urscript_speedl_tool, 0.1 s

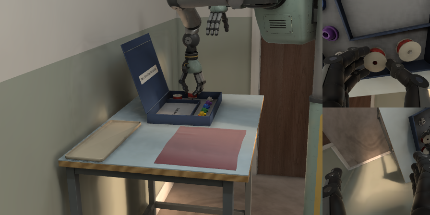R 275 237 2124, 0 100 0, -58 0 -81, 126, tips 0 -75 145, 23 74 147, 0 74 147, -23 74 147. L 124 482 1920, 0 100 0, -87 0 49, 37, tips 0 26 145, 23 -20 145, 0 -29 147, -23 -19 145. Base. Camera 535, -1 28 96, 100 4 0

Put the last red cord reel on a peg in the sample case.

speedl(in_tool([0.000, 0.000, 0.000, 0.00, 0.00, 0.00]), a=5) # right
rq_move(0) # right
set_thumb([0.000, 0.000, 0.000]) # right
set_index([0.000, 0.000, 0.000]) # right
set_middle([0.000, 0.000, 0.000]) # right
set_ring([0.000, 0.000, 0.000]) # right
speedl(in_tool([-0.004, 0.001, 0.028, 0.00, 0.00, 0.00]), a=5) # left
rq_move(210) # left
set_thumb([0.000, 0.000, 0.000]) # left
set_index([0.000, 0.000, 0.000]) # left
set_middle([0.000, 0.000, 0.000]) # left
set_ring([0.000, 0.000, 0.000]) # left
set_base([0.000, 0.000, 0.00])
